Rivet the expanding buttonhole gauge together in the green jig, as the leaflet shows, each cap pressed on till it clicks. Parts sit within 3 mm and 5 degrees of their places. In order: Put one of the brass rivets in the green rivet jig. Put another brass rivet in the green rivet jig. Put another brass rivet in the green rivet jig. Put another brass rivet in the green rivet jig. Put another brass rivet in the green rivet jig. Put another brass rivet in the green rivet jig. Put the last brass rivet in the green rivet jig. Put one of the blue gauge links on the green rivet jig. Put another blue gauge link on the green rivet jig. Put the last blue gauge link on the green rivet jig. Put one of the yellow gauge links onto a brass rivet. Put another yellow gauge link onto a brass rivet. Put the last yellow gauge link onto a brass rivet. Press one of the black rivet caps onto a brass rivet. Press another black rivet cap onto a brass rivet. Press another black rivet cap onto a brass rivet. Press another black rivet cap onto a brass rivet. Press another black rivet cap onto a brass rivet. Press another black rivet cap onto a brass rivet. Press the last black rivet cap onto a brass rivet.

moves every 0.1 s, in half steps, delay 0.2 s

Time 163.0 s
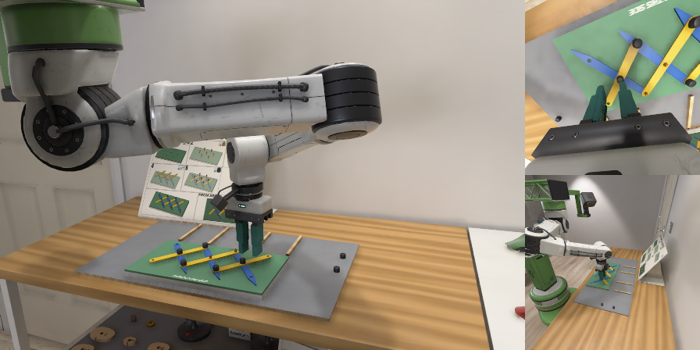C514 R492602467500600500414500551025e528514400

R612500492500502500500
R611500493
R611500493501502498500
R605508494
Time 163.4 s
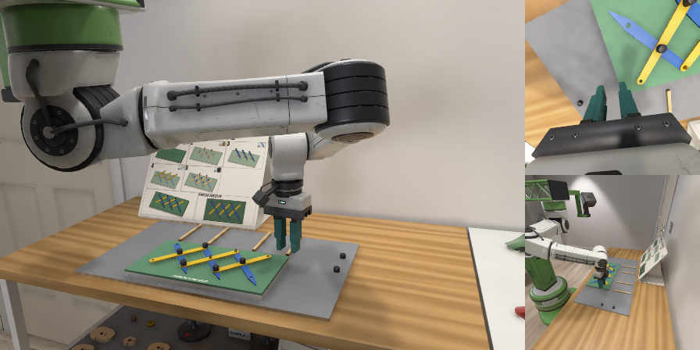C514 R511601466499600500414500552025e528513390

R593514493498502499500
R568522495498502499500
R540530496
R517528500
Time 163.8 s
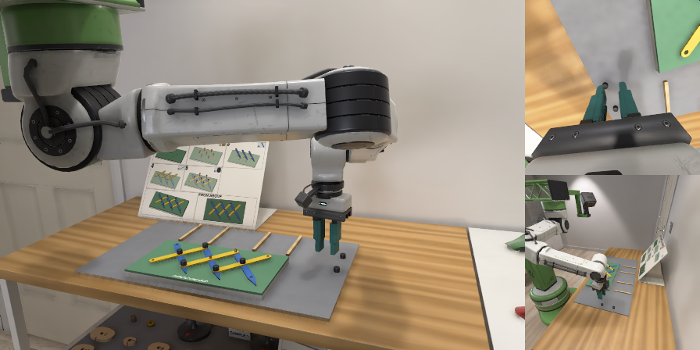C514 R535603465500600499415500553025e528516387

R507518500
R502508501
hold
hold
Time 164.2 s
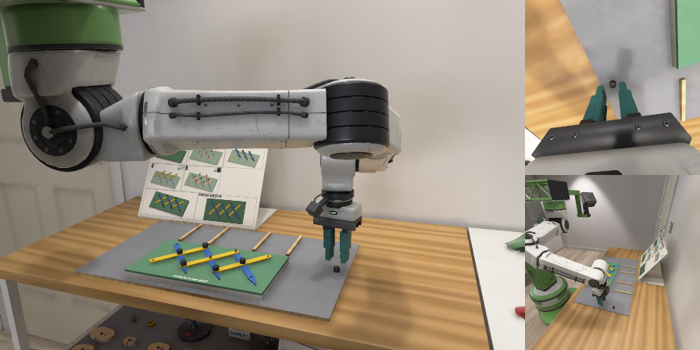C514 R538608464500600499415500553025e528519388

hold
R498510499
R497522500
R497526500
R500522500
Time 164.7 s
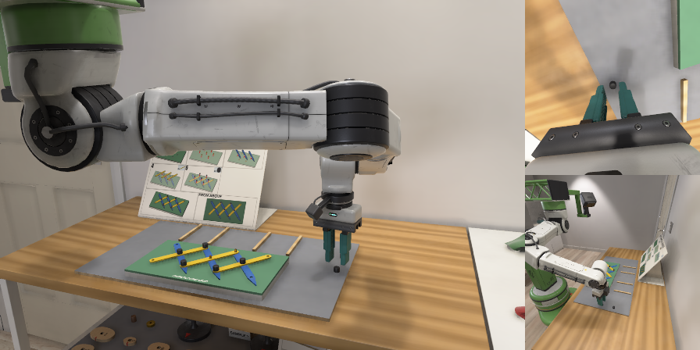C514 R538608464500600500415500553025e528520388

R501516498
R500510500
hold
hold
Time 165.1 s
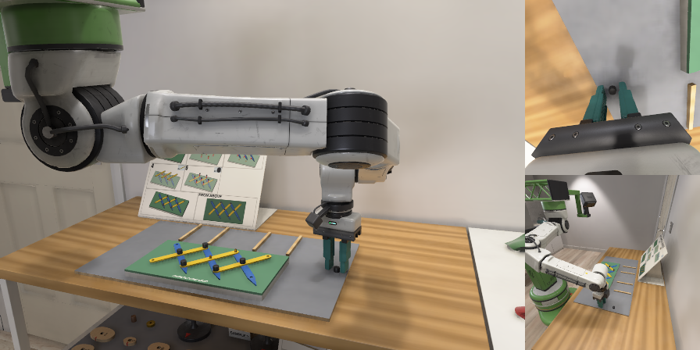C514 R538614465500600500415500553025e528523389

hold
R500500500502500501475
hold
hold
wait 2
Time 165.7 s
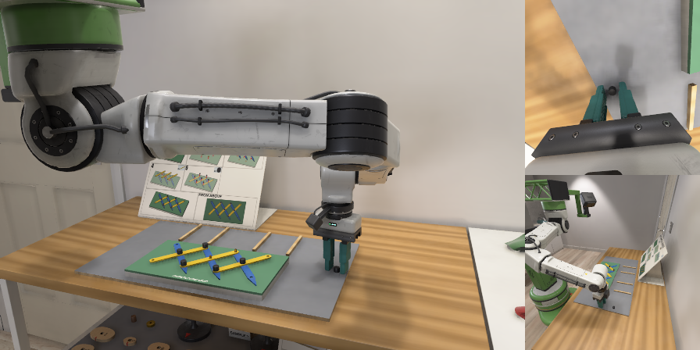C514 R538614465500600500415500553025e528524389

hold
R500490500
R500476500
R494458501
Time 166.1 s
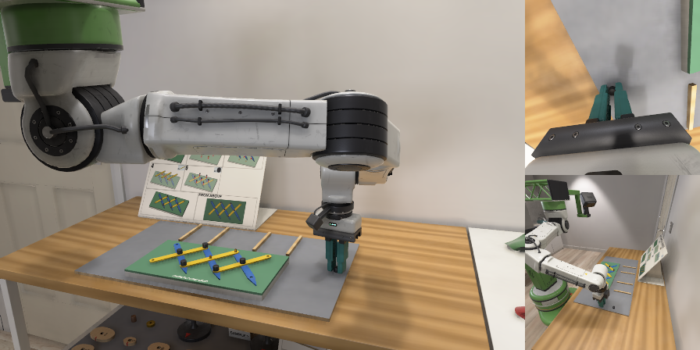C514 R538614465500600500415500553013e528524389

R485444504
R462444512
R429460523
R403480532
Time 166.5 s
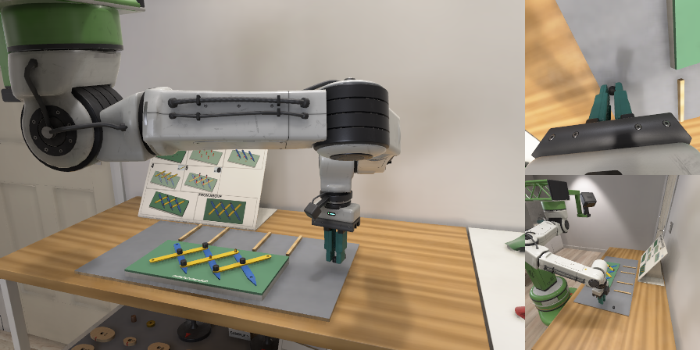C514 R537606465500600500415500553013e528519388

R394492535
R394496535
R394498535
R394500535e499504560
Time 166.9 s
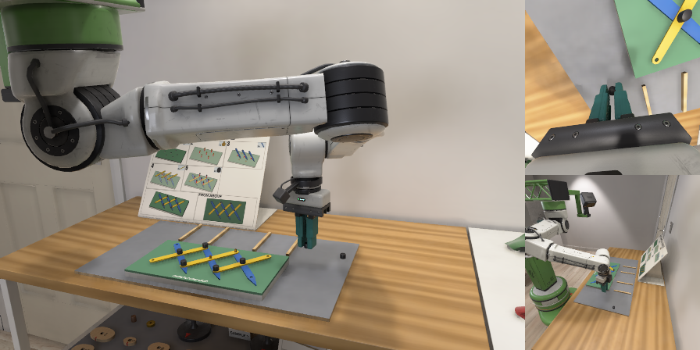C514 R519601471500600500415500553013e528514393

R392500534e494512570
R399502531
R410506529
R429508523
